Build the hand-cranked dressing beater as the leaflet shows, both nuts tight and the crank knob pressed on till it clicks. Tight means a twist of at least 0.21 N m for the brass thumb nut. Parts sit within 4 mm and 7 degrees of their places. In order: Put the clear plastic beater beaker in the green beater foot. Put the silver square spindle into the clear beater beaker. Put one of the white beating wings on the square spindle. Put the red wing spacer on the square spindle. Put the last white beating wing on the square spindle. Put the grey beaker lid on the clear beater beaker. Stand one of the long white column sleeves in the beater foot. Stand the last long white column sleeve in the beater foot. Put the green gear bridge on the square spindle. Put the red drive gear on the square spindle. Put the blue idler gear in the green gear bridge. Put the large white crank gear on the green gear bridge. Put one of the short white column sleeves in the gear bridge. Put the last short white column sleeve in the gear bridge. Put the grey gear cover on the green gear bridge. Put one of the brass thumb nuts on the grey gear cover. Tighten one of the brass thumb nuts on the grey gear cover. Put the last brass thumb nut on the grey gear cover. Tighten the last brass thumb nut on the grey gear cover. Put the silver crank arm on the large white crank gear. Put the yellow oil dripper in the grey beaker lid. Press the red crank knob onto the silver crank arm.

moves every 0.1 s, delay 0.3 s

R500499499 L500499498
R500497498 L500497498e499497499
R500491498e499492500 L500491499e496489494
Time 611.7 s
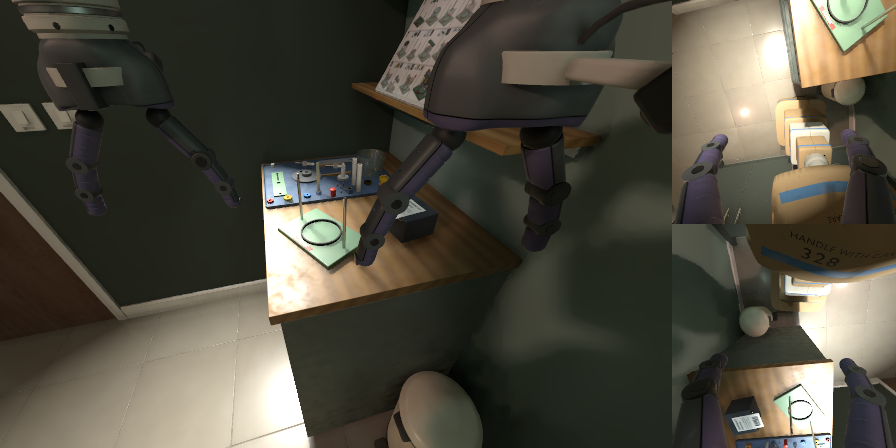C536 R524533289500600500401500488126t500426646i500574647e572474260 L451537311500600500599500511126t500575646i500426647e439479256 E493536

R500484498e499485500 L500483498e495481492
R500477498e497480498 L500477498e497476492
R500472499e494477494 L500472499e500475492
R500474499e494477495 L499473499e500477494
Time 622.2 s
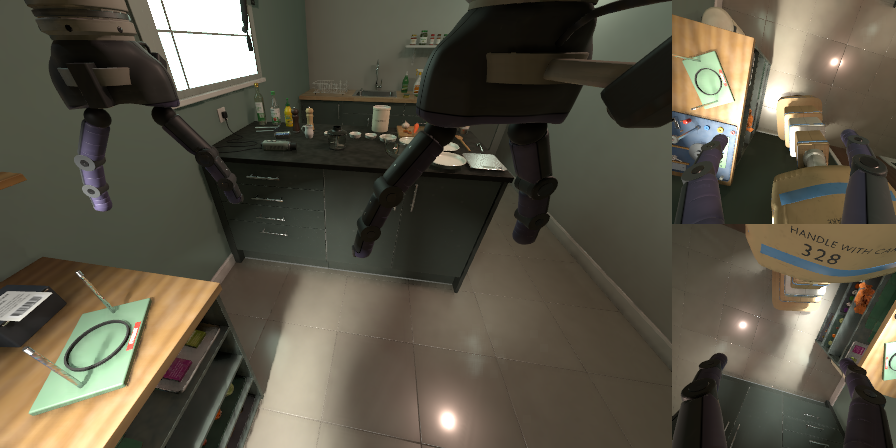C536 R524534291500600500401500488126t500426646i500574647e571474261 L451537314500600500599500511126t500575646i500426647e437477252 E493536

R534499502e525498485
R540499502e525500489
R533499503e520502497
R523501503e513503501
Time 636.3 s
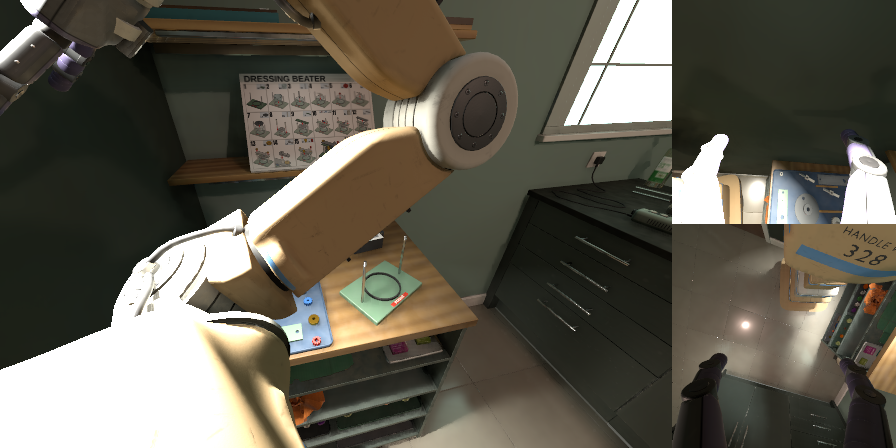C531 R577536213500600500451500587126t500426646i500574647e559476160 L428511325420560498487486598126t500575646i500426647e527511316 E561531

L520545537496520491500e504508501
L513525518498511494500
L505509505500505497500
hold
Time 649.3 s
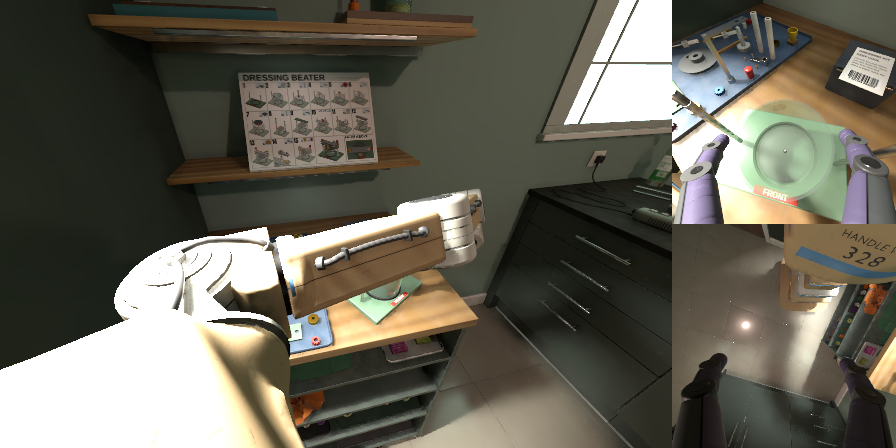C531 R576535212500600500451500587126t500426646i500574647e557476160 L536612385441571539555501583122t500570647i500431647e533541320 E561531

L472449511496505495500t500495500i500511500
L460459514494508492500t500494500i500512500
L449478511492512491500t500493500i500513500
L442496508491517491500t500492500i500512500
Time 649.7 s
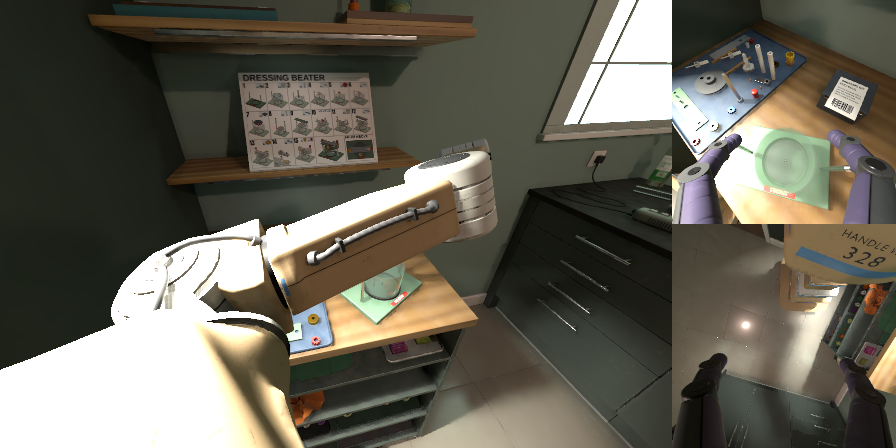C531 R576535212500600500451500587126t500426646i500574647e557476160 L531587389445574538558500582094t500557646i500446646e533527315 E561531

L440510502492521492500t500492500i500512500
L442520496492523493500t500492500i500512500e498505511
L445527490492523495500t500492500i500512500e492495518
L449529485493523496500t500492500i500512500e488493524
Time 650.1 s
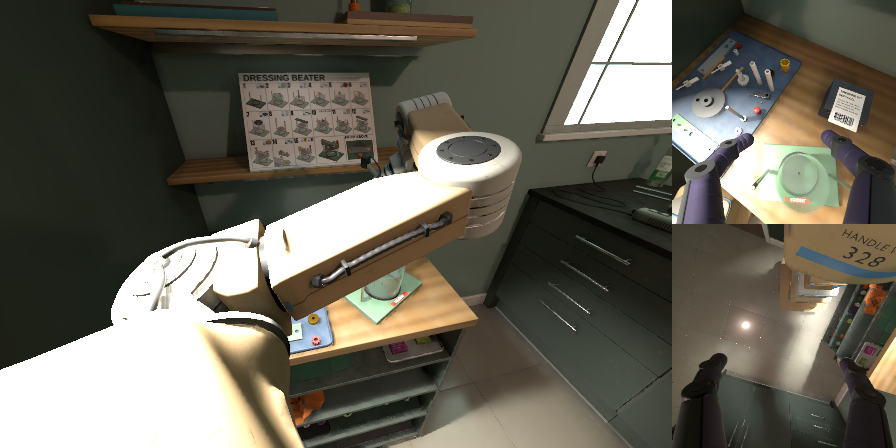C531 R576535212500600500451500587126t500426646i500574647e558476160 L510581393465586538574500567072t500549646i500460646e534528313 E561531

L453529481493522497500t500489500i500512500e483491529
L461527481494519499500t500488500i500505500e481495530
L471523484496515500500t500488500i500505500e484500525
L482517489498509500500t500488500
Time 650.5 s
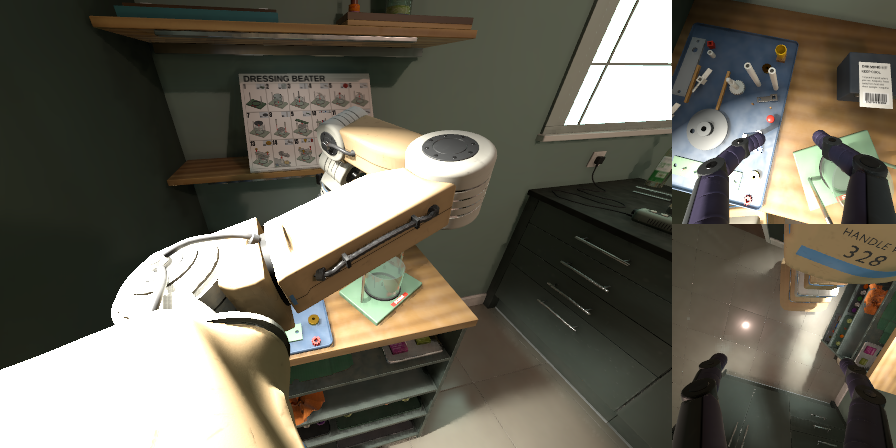C531 R577536212500600500451500587126t500426646i500574647e559476160 L487594389486592537592499538048t500539646i500474647e529525324 E561531

L492508493498504500500t500498499i500505499
L497501496t500495498i500512496
Lt500497499i500503499
Lt500491498i500508497
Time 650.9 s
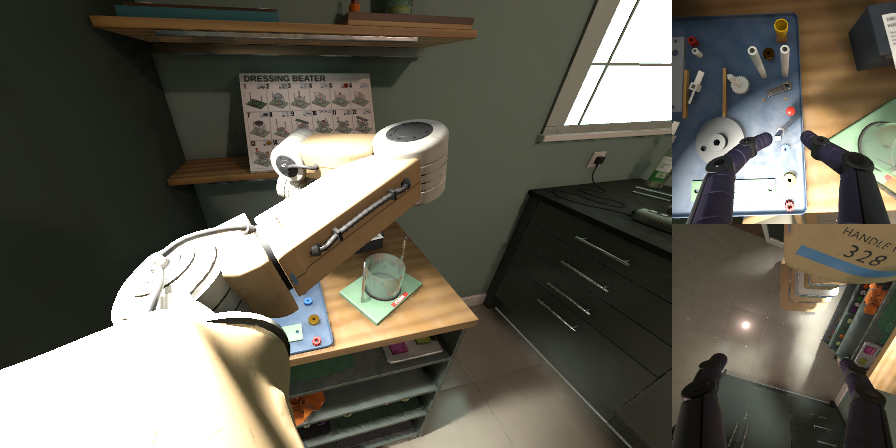C531 R577536213500600500451500587126t500426646i500574647e559476160 L477604383493594534598500520027t500524646i500480647e524526332 E561531

Lt500499501i500494502
Lt500499500i500501500
Lt500502502i500493503
hold
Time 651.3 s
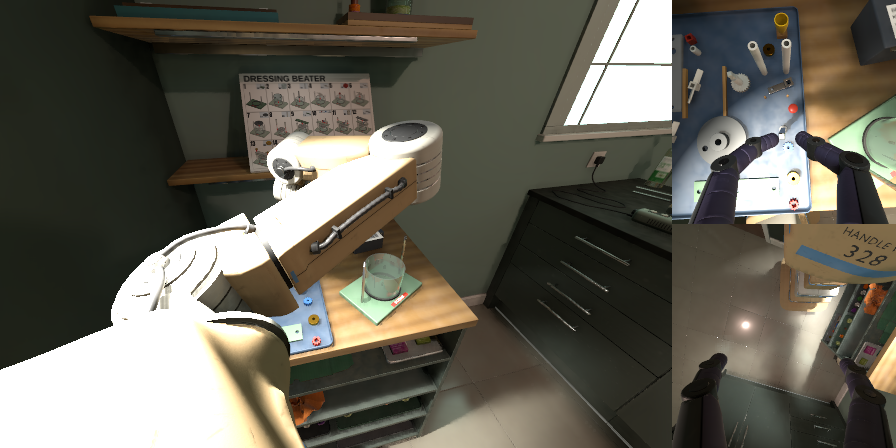C531 R577536213500600500451500587126t500426646i500574647e559476160 L476604383493594533598500520014t500518644i500488644e523525332 E561531

Lt500500501i500496501
hold
hold
L498508498501502500500
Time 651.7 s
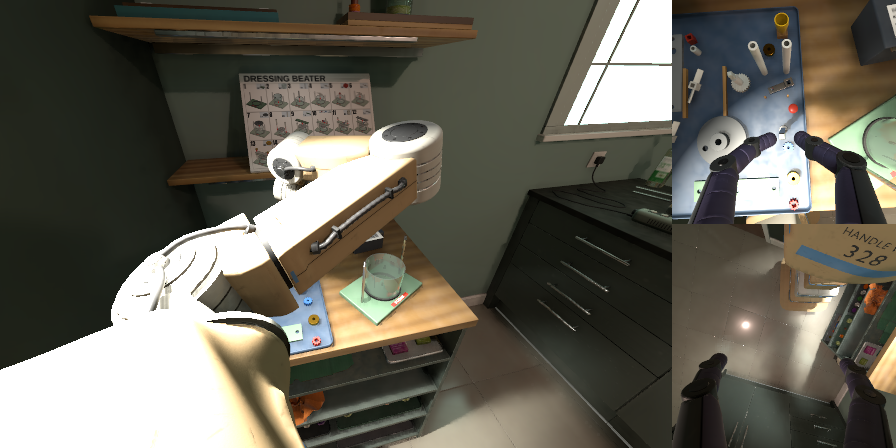C531 R577536213500600500451500587126t500426646i500574647e559476160 L476604383493594533598500520021t500520646i500482647e524526332 E561531

L497518498501504500500
L498519499
L499516499500501500500
L500509498
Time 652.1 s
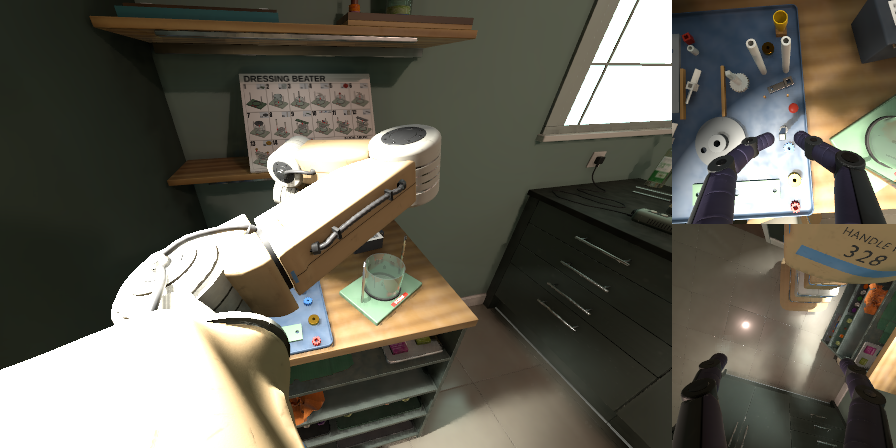C531 R577536213500600500451500587126t500426646i500574647e559476160 L476608383494594534599500517021t500519646i500481646e523529334 E561531

hold
hold
Lt500495500i500504500
L499498499
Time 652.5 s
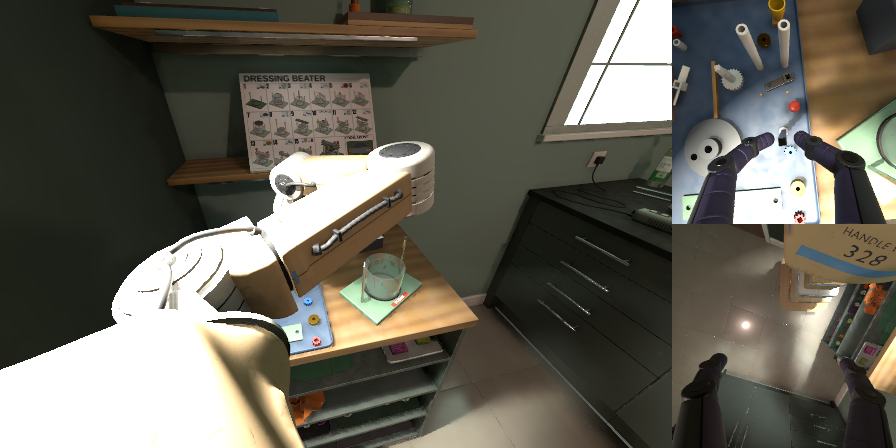C531 R577536213500600500451500587126t500426646i500574647e559476160 L476613383494594534599500516021t500519646i500481646e524532334 E561531

Lt500495500i500504500
Lt500495500i500505500
Lt500495500
Lt500495500i500505500
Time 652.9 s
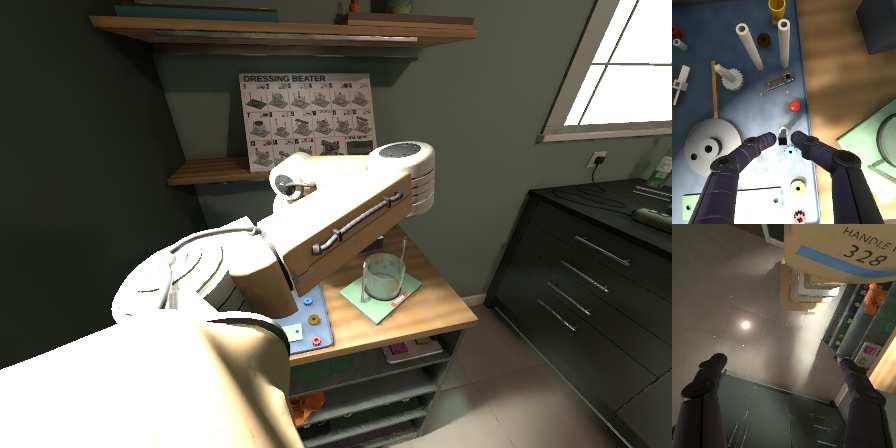C531 R577536213500600500451500587126t500426646i500574647e559476160 L476613383494594534599500516013t500515646i500485646e523532335 E561531

Lt500495500i500505500
Lt500497498i500506498
Lt500492495i500514493
Lt500486492i500521488
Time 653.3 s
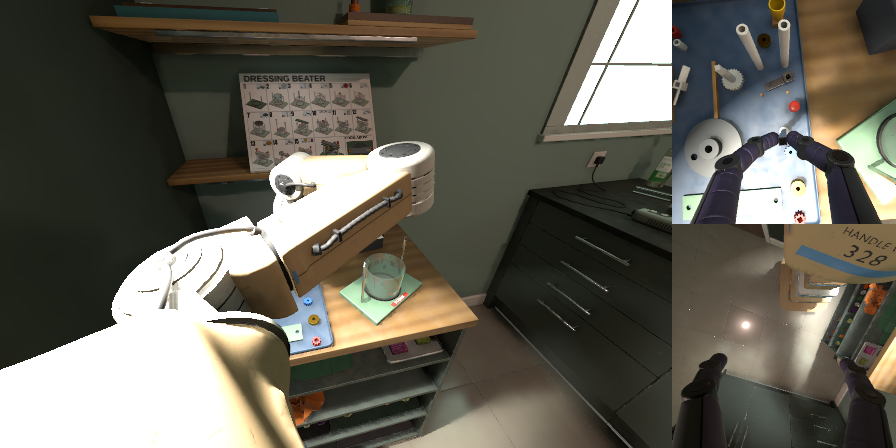C531 R577536213500600500451500587126t500426646i500574647e559476160 L476613383494594534599500516006t500510647i500488647e523532335 E561531

Lt500485493i500521489
hold
hold
L501485498500501500500
L505471499500503500500e498471491
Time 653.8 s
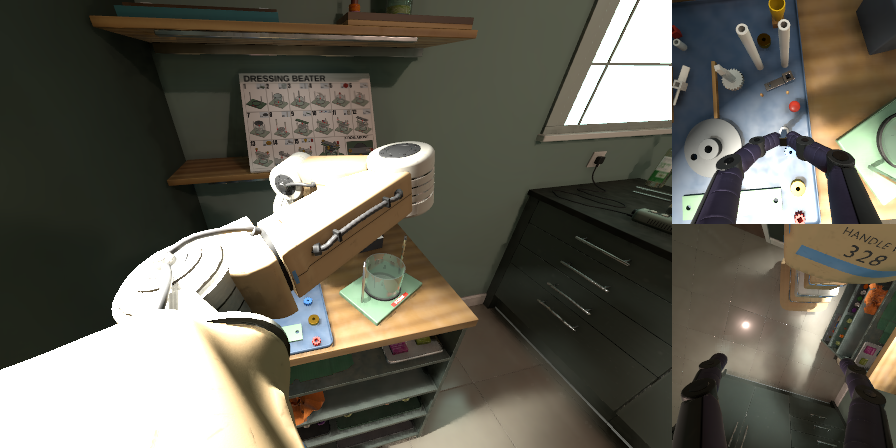C531 R577536213500600500451500587126t500426646i500574647e559476160 L476613383494594534599500516003t500509645i500490646e523532335 E561531

L520463500500512500500e500461482
L535460501500521500500e503466476
L548462502500527500500e502467472
L555468503500530500500e500471475
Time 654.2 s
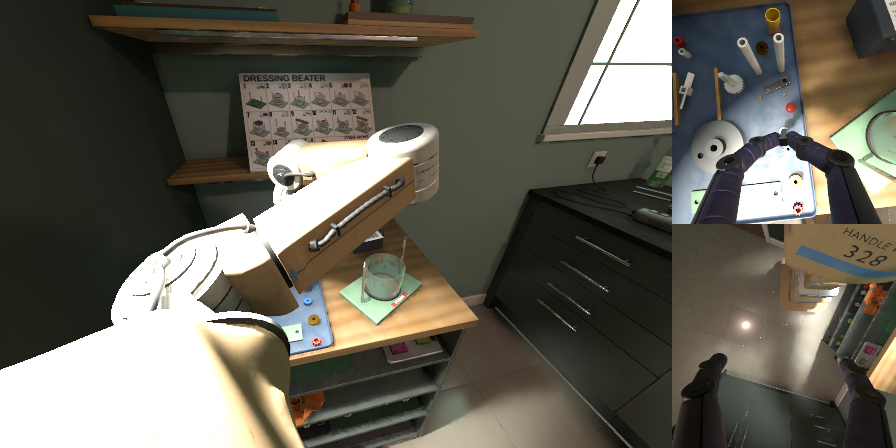C531 R577536212500600500451500587126t500426646i500574647e559476160 L480603383497594534600500508003t500509645i500490646e523522330 E561531

L558474504500531499500e497475480
L560479504500532499500e496481486
L560485503500532499500e495488494
L557491503500530499500e494492501
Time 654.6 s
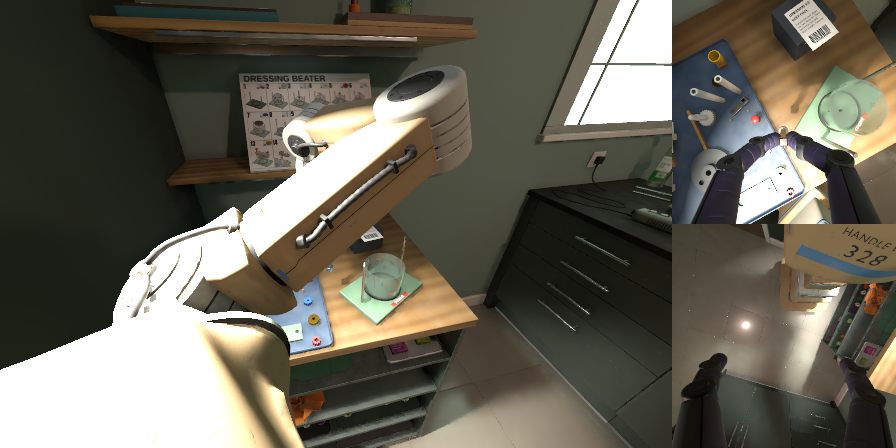C531 R577536213500600500451500587126t500426646i500574647e559476160 L503590385512594532594500465003t500509645i500490646e523509320 E561531

L544503502500523499500e498502506
L527516501500514499500e503511509
L513526500500507499500
L503530499
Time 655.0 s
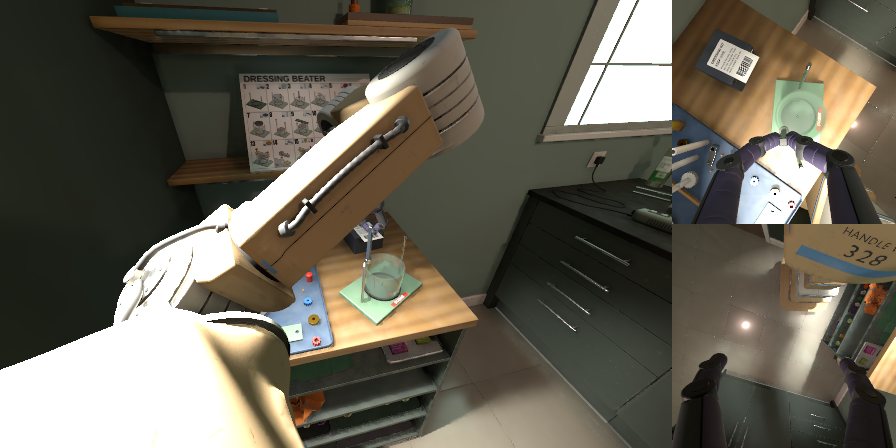C531 R577536213500600500451500587126t500426646i500574647e559476160 L527587386523594524570500429003t500509645i500490646e522506319 E561531

L498530499
L498525498
L499513499
hold
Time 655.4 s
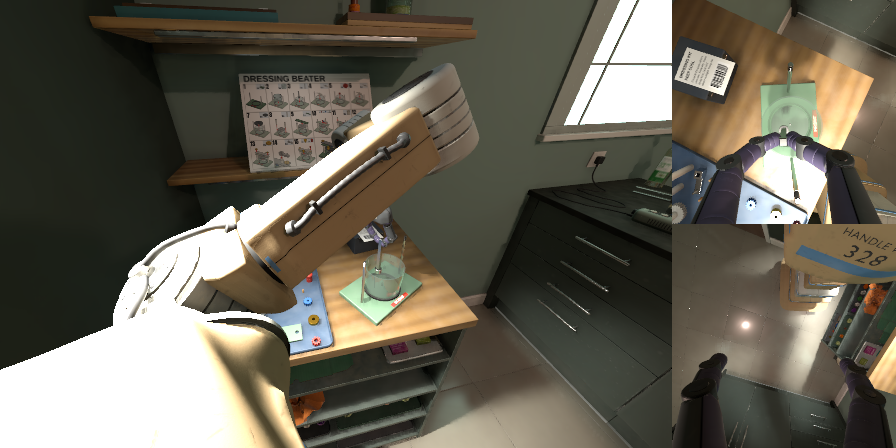C531 R577536212500600500451500587126t500426646i500574647e559476159 L531600386525594522566500425003t500509645i500490646e524514323 E561531

hold
L499498498
hold
L501499498
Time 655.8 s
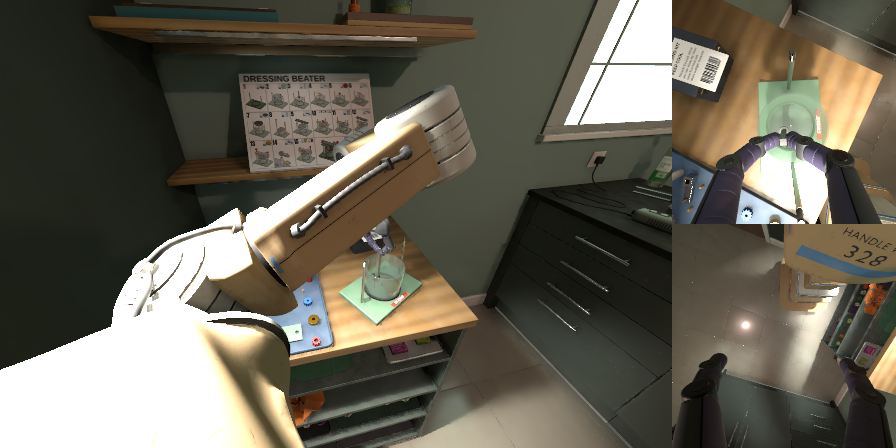C531 R577536212500600500451500587126t500426646i500574647e559476159 L531604387526594522566500425003t500509645i500490646e525516323 E561531

L504499498
L505499497500501500500
L504499497
L504500497
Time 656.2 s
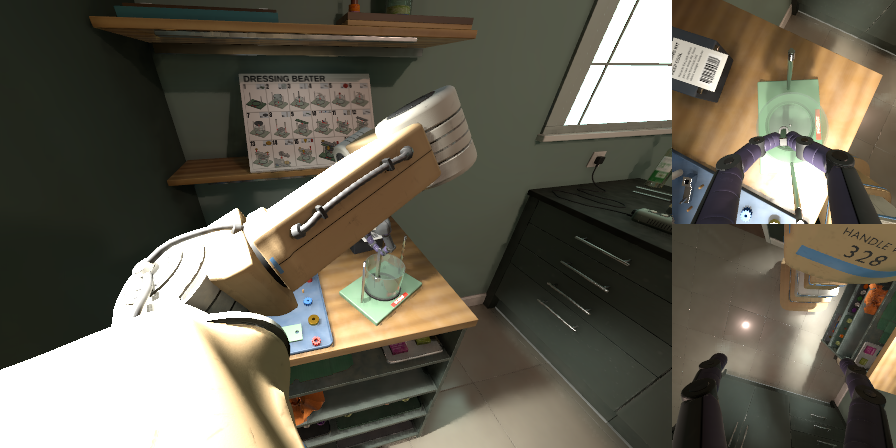C531 R577536212500600500451500587126t500426646i500574647e559476160 L532604386526594522566500425003t500509645i500490646e526517323 E561531

L504500498
L504500498500501500500
L504501498
L502501498
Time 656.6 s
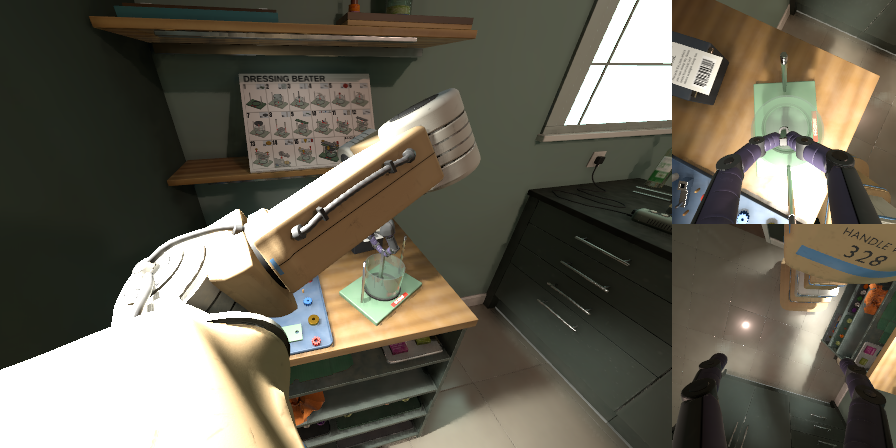C531 R577536212500600500451500587126t500426646i500574647e559476160 L534605386526594522565500424003t500509645i500490646e526517322 E561531

L500502498
L500502498
L500502499
L499503499
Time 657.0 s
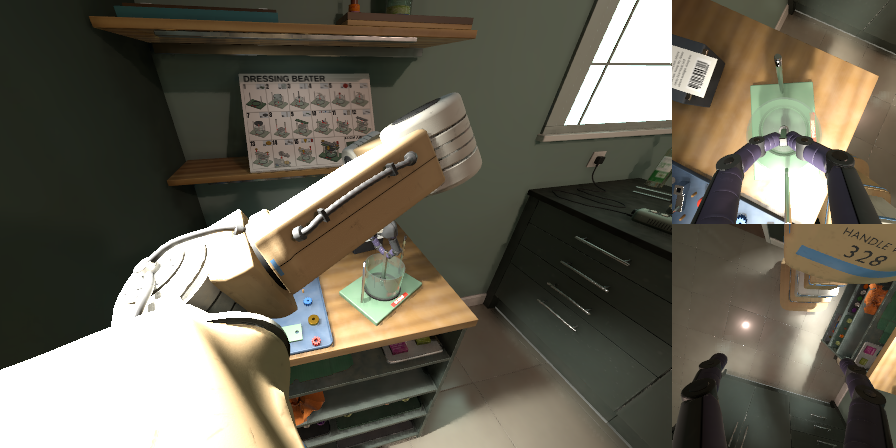C531 R577536212500600500451500587126t500426646i500574647e559476160 L535606385526594521565500424003t500509645i500490646e527518322 E561531

L499504499
L499504499
L499503499
hold
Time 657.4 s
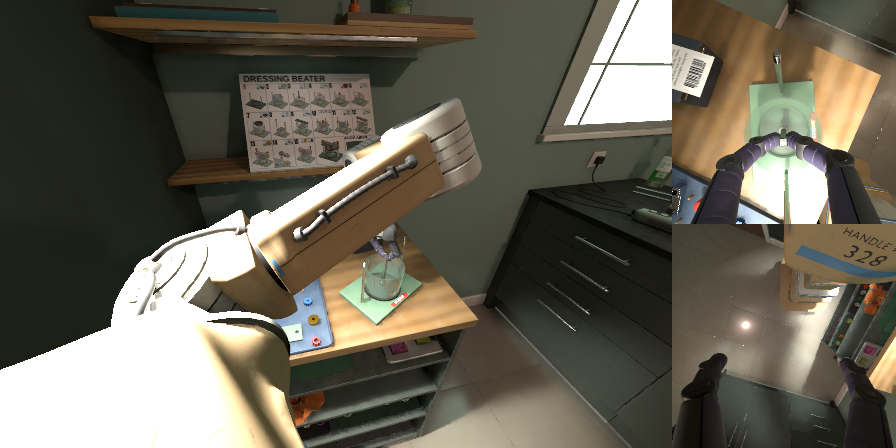C531 R577536212500600500451500587126t500426646i500574647e559476160 L535608385526594521565500424003t500509645i500490646e527520322 E561531

hold
Lt500489495i500515493
Lt500496498i500505498
Lt500501500i500499500
Lt500503500i500497500
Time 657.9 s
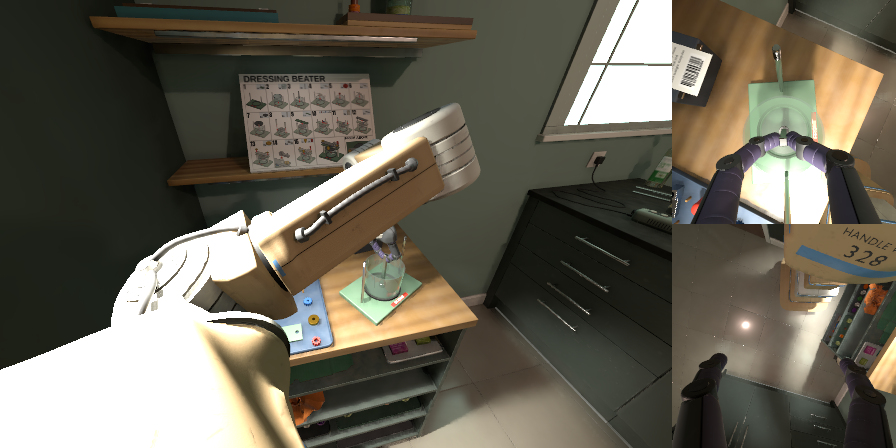C531 R577536212500600500451500587126t500426646i500574647e559476160 L535609385526594522565500424004t500510645i500489646e527520323 E561531

Lt500504500i500497500
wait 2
Lt500502500
Lt500502500i500499500
hold
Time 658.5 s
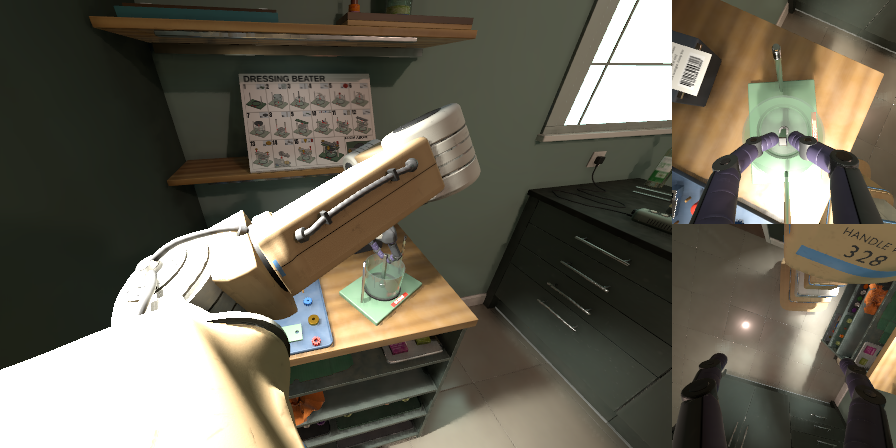C531 R577536212500600500451500587126t500426646i500574647e559476160 L535609385526594522565500424013t500515646i500485646e527520323 E561531

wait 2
L499496499
L499486499
L496475498t500507500i500493500
L480471495499499501500t500509500i500491500e491480498
L462474493498498502500e487478502
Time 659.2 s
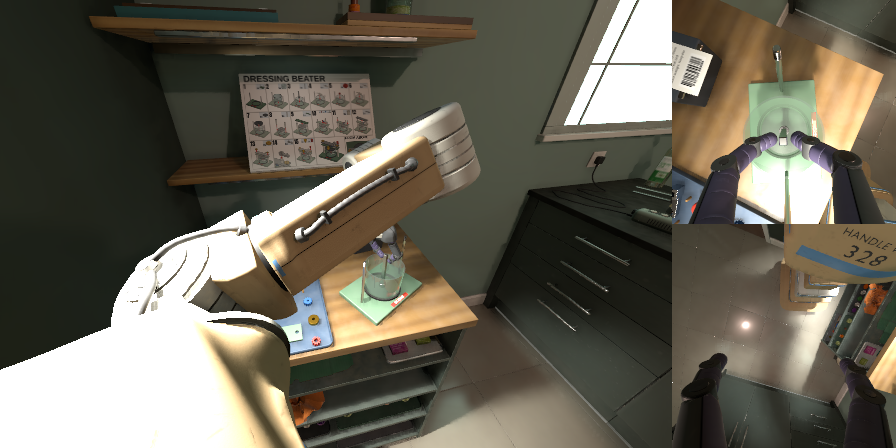C531 R577536212500600500451500587126t500426646i500574647e559476160 L535607385526594522565500424014t500516646i500485646e527519322 E561531

L449483493498498503500e486484508
L441492491497498504500e485490513
L439499491496498504500e484494518
L438503491496497504500e482497522
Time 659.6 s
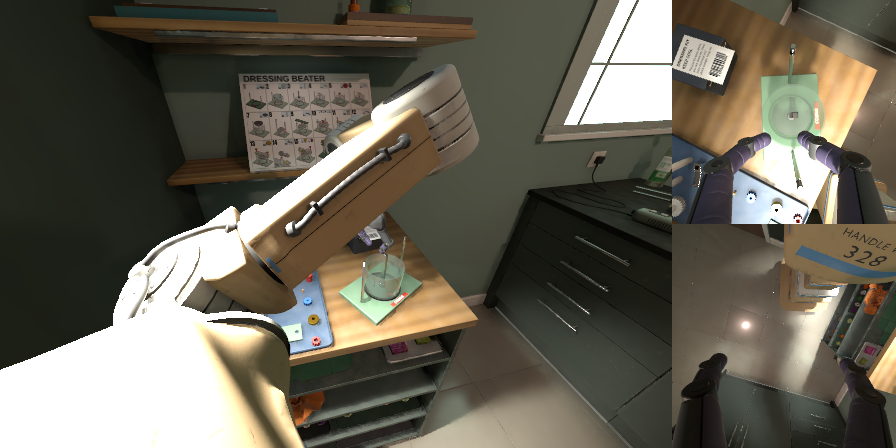C531 R576536212500600500451500587126t500426646i500574647e558476160 L521597383523595521566500425031t500525646i500476646e522510323 E561531

L437505491497497504500e474492523
L438507490497497503500e470491524
L439509489497497503500e470498526
L438511489497497504500e470504527
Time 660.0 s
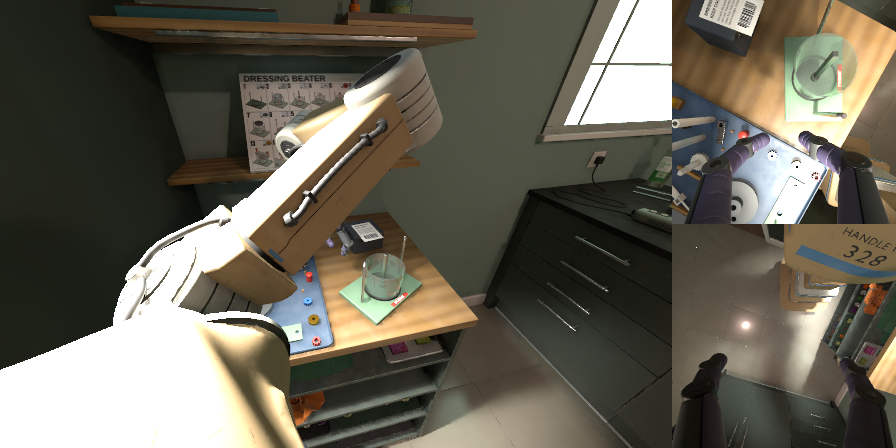C531 R577536212500600500451500587126t500426646i500574647e558476160 L494598380518597517569500428032t500525646i500476646e513507331 E561531

L440511490497498504500e468507527
L441512491497498503500
L440514490497497503500
L440515490497497503500
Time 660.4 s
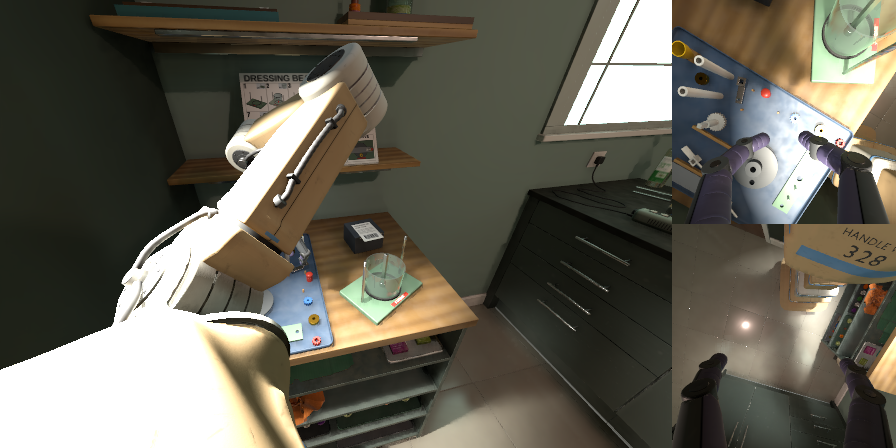C531 R577536213500600500451500587126t500426646i500574647e559476160 L468603376513598514572500431032t500525646i500476646e499507343 E561531

L440516490498497503500
L443517490498497503500
L443520490498498503500
L444522491498498503500
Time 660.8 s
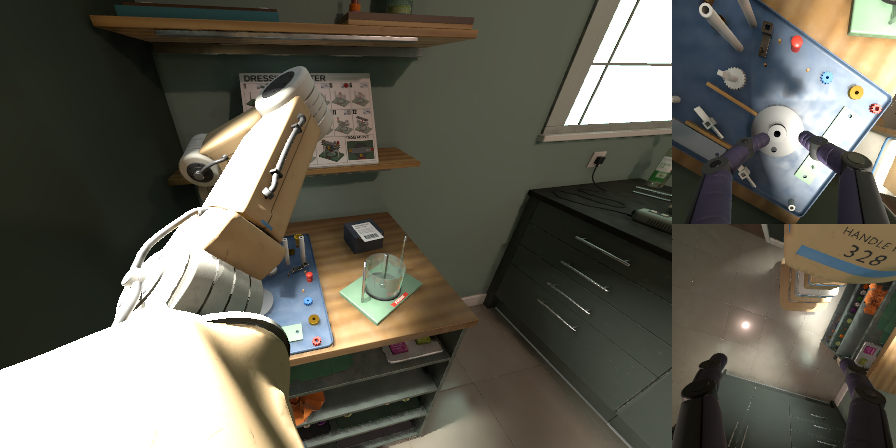C531 R577536212500600500451500587126t500426646i500574647e559476160 L442610372509599510575499434032t500525646i500476646e480513354 E561531

L449524491499497502500
L456525492499498502500
L470523494
L483519496500499502500
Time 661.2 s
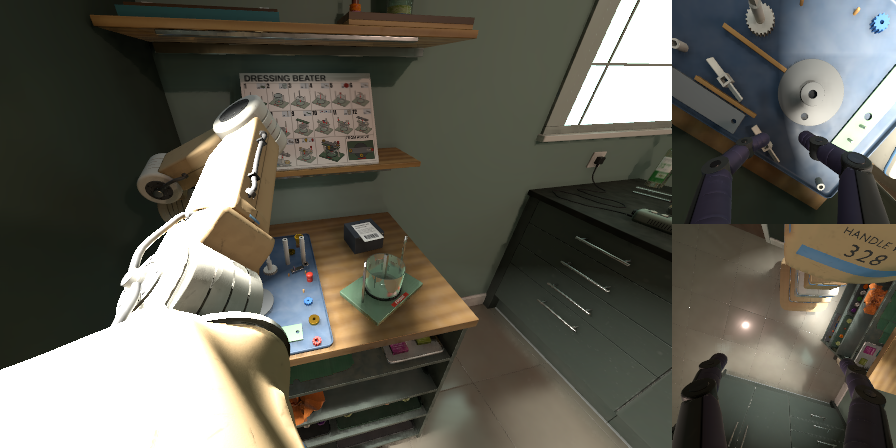C531 R577536212500600500451500587126t500426646i500574647e559476160 L418621368506600506577499436032t500525646i500476646e460524359 E561531

L493510498
hold
hold
hold
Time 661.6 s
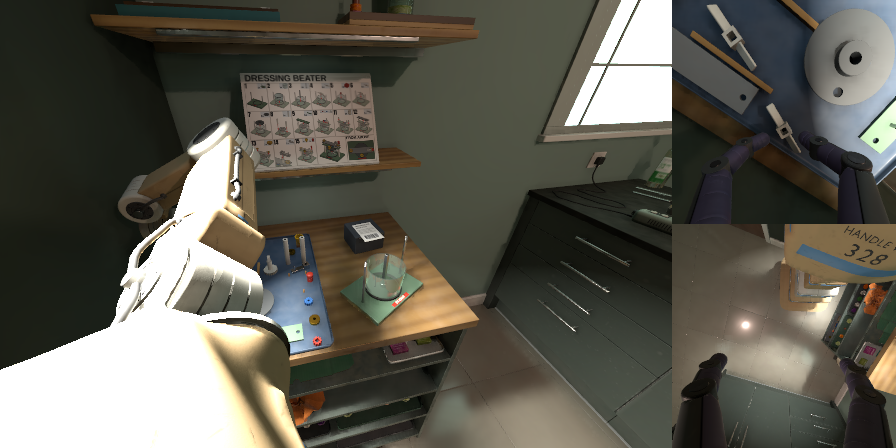C531 R577536212500600500451500587126t500426646i500574647e560476160 L410629367505600505578500437032t500525646i500476646e451530359 E561531

L500507497500499500500
L500515496500498499500
L500516497
L500513499501499500500
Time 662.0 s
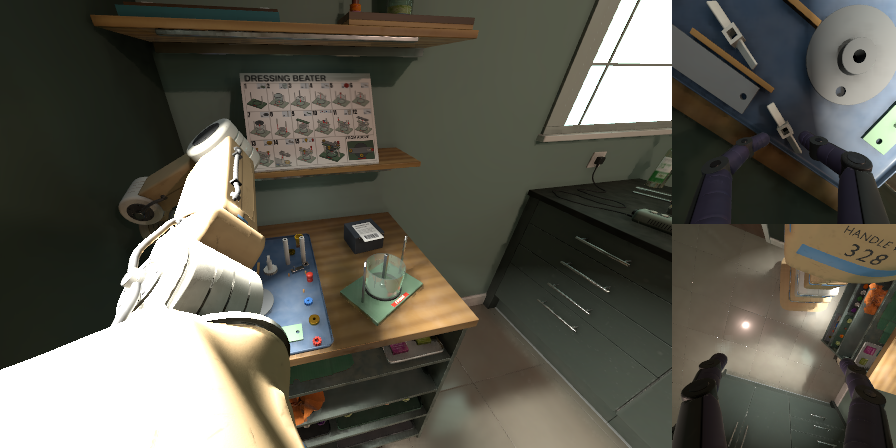C531 R577536212500600500451500587126t500426646i500574647e559476160 L409631367504600505578500438032t500525646i500476646e451530359 E561531

L500507499
hold
hold
Lt500496500i500504500
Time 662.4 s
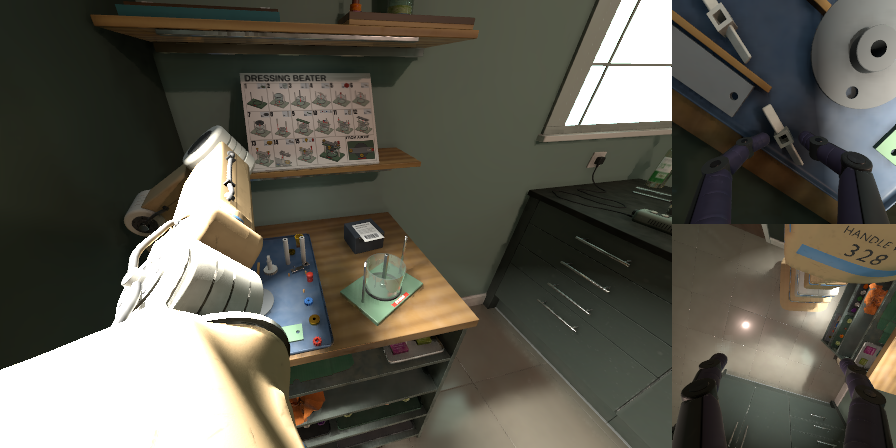C531 R577536212500600500451500587126t500426646i500574647e560476160 L410637367505600506579500439032t500525646i500476646e449533359 E561531

hold
Lt500496500
Lt500496500i500504500
Lt500496500i500504500
Lt500496500i500504500
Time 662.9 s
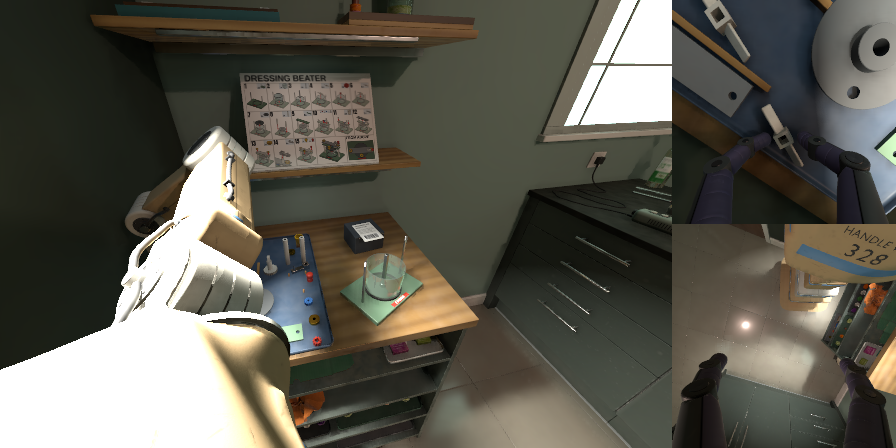C531 R577536212500600500451500587126t500426646i500574647e560476160 L410637367505600506579500439026t500521646i500479646e449533359 E561531

Lt500496500i500504500
Lt500501500i500504500
Lt500496499i500507498
Lt500490496i500515494
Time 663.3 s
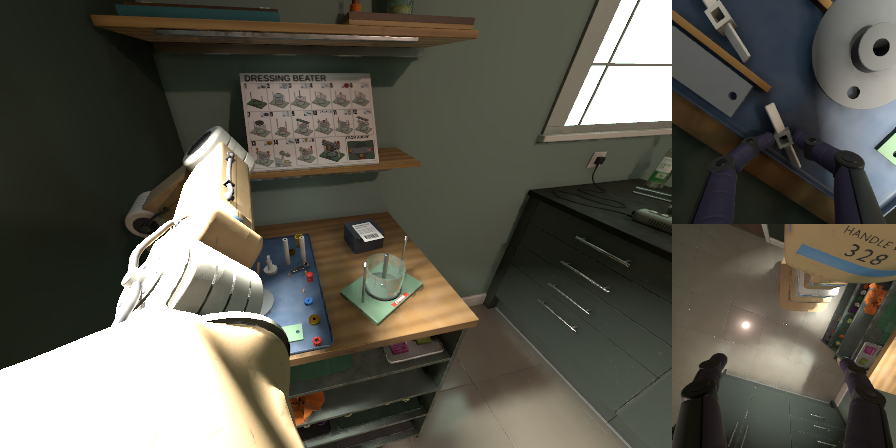C531 R577536212500600500451500587126t500426646i500574647e560476160 L410637366505600506579500439018t500517646i500482646e449533359 E561531

Lt500484493i500520490
Li500519491
Lt500485494i500520491
hold
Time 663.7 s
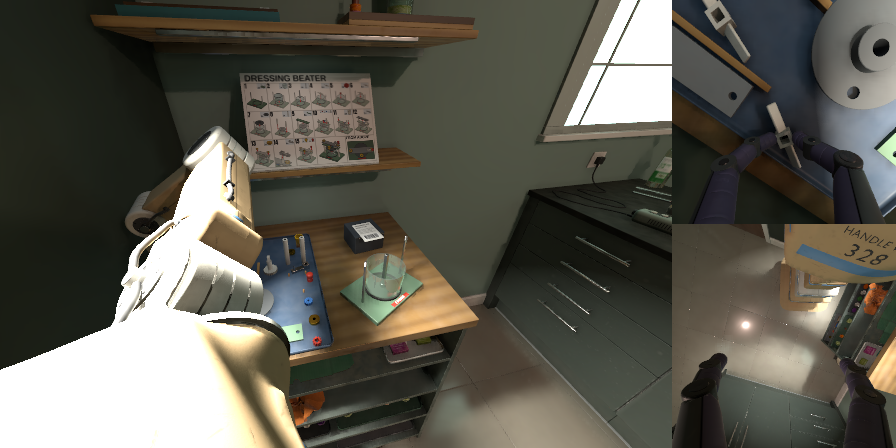C531 R577536212500600500451500587126t500426646i500574647e560476160 L410637367505600506579500439015t500516646i500485646e449533359 E561531

hold
L504488499
L511476501500501500500e517483501
L527471504500502500500e530477501
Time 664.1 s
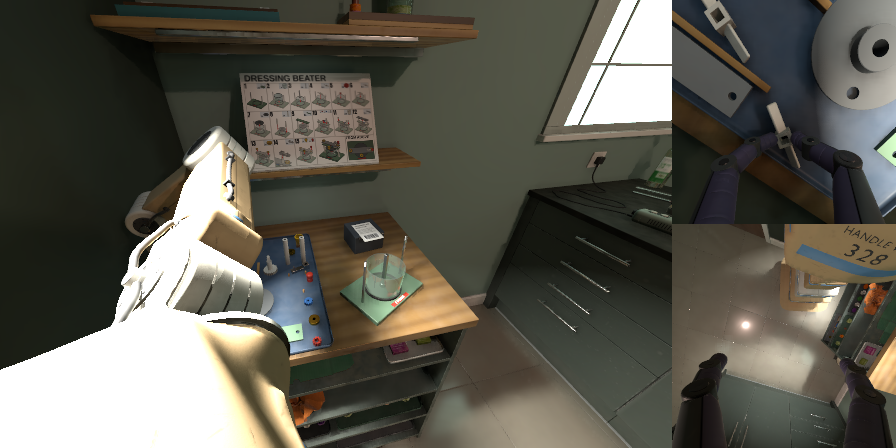C531 R577536212500600500451500587126t500426646i500574647e559476160 L410637367505600506579500439014t500516645i500485645e448533359 E561531

L543472506500503500500e541474499
L552474508500504500500
L556475509500504500500
L559478509499504499500
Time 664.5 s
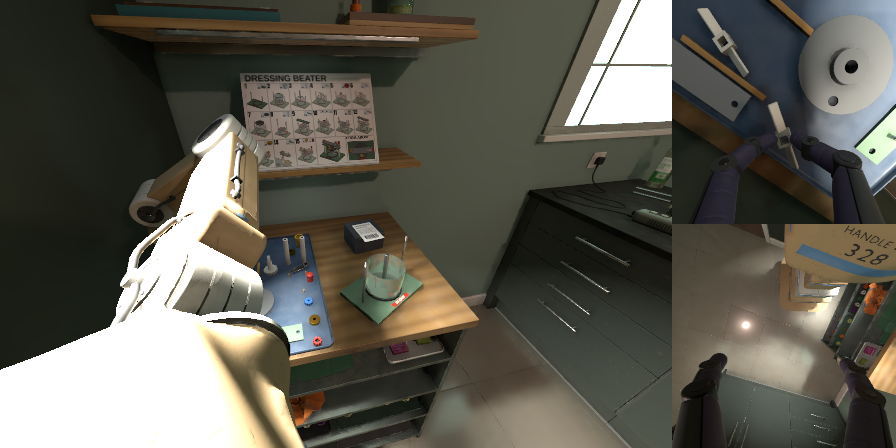C531 R577536212500600500451500587126t500426646i500574647e560476160 L419628368504600506578501438013t500515645i500485645e462524359 E561531

L560479509499505499500
L558481509500505499500
L560481509500504499500e543484477
L559482509499504499500e537486475
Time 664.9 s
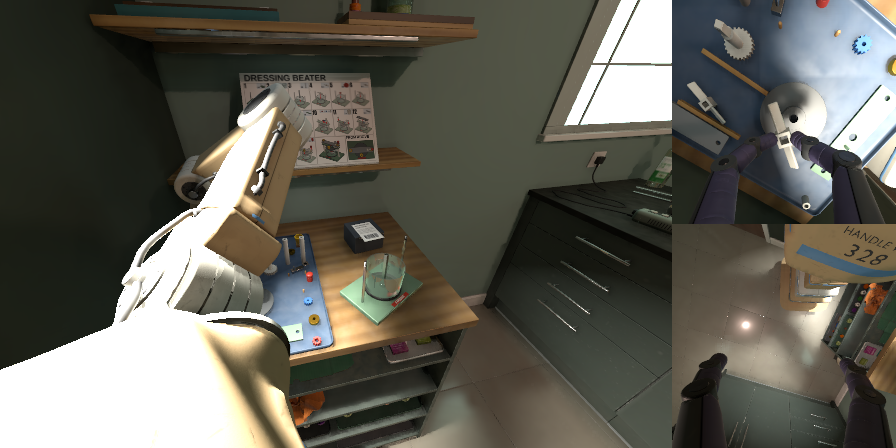C531 R577536212500600500451500587126t500426646i500574647e559476160 L443618372504600506574501433013t500515645i500485645e484514354 E561531

L559483509500505499500e534489474
L559484509500505500500e531492474
L559484509500505500500
L560485509500505499500
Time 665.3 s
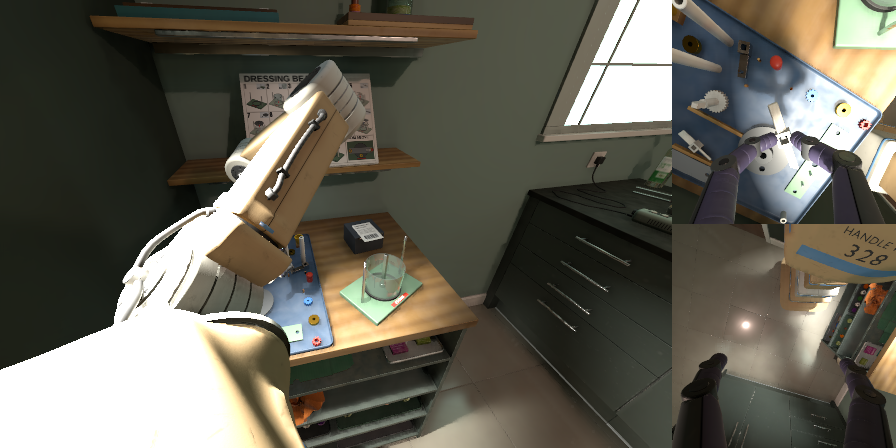C531 R577536212500600500451500587126t500426646i500574647e559476160 L469610377505600505569500428013t500515645i500485645e502508342 E561531

L561486509500505499500
L561486509500505499500
L561487508500505499500e508500491
L556489508501504499500e505502496
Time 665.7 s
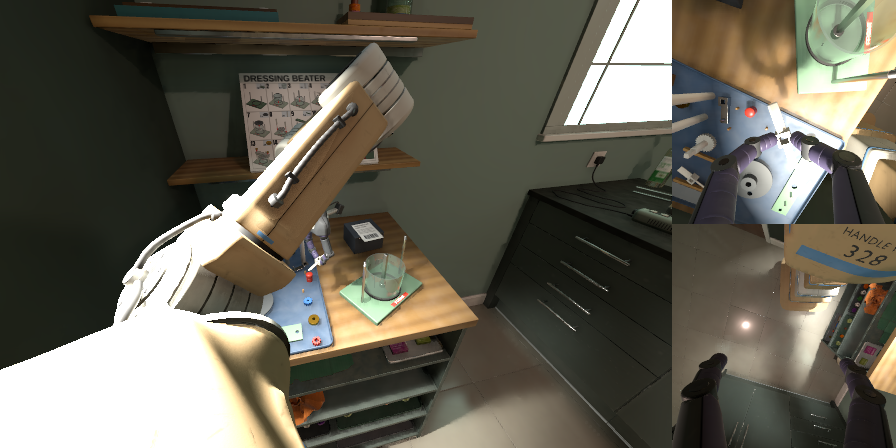C531 R577536213500600500451500587126t500426646i500574647e559476160 L496604381505600504564500423013t500515645i500485645e512507333 E561531

L552492507501504499500e504505501
L540497505500504499500
L527500503500503499500
L513501501
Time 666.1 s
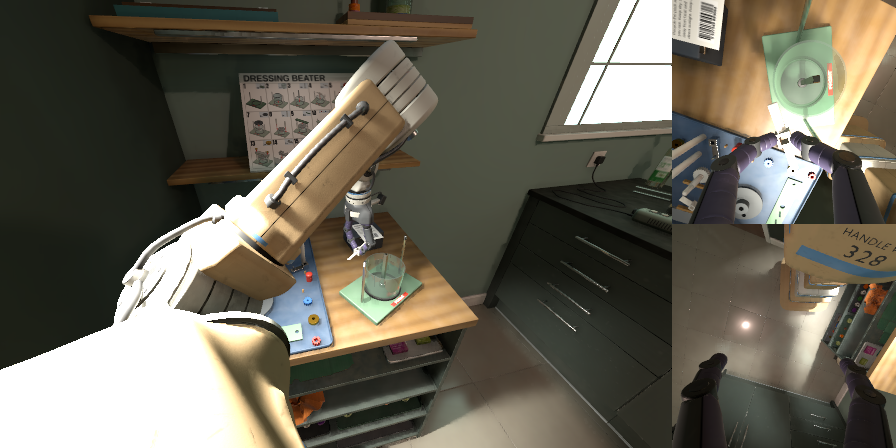C531 R577536212500600500451500587126t500426646i500574647e559476160 L522600385505600504558500419013t500515645i500485645e515508331 E561531

hold
L499498499501500499500
hold
hold
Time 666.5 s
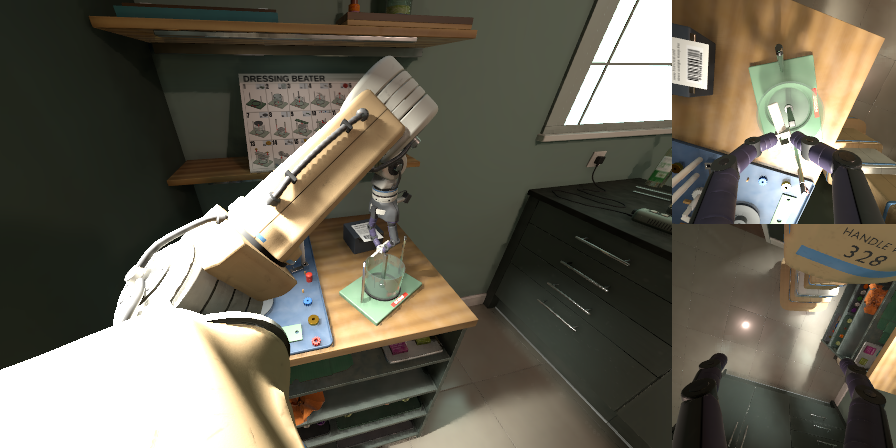C531 R576536212500600500451500587126t500426646i500574647e559476159 L532600387506600503555500417013t500515645i500485645e515510332 E561531

L501500498500502500500
L503500497500504500500
L504500497501505500500
L505500497501506500500
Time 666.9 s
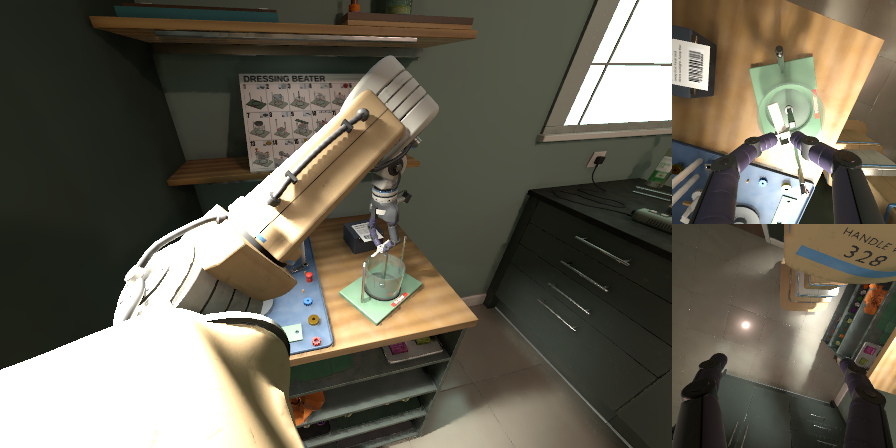C531 R577536212500600500451500587126t500426646i500574647e559476160 L532600387506600504555500417013t500515645i500485645e515510332 E561531

L504500497500506500500
L504501498500505500500
L503502498500503500500
L502503498500502500500
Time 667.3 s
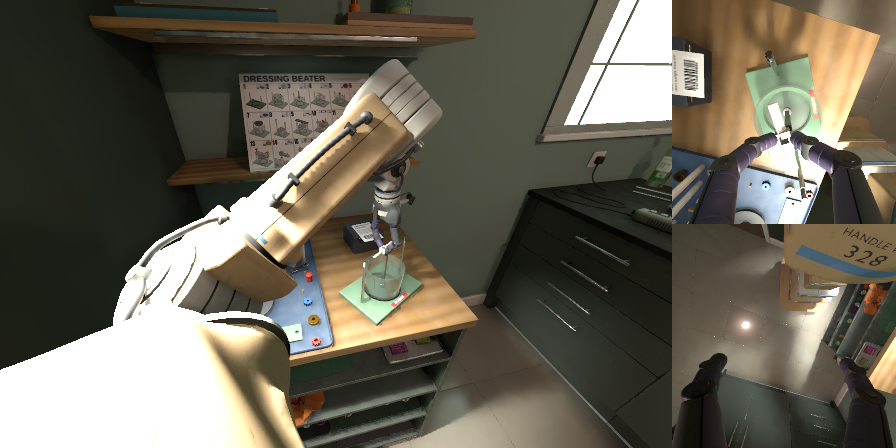C531 R577536212500600500451500587126t500426646i500574647e559476160 L534601386506600504548501412013t500515645i500485645e517511331 E561531

L501503498
L500503498
L499503499
L499503499
